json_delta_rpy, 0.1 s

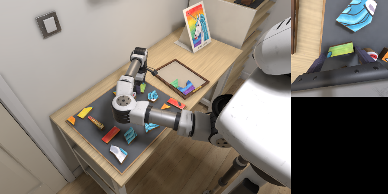R 761 -131 27, 0 0 -100, -47 88 0, 94. Base. Camera 188 458 842, 45 -49 -74, -74 -67 0

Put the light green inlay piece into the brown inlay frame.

{"arm": {"grip": 0.49}}
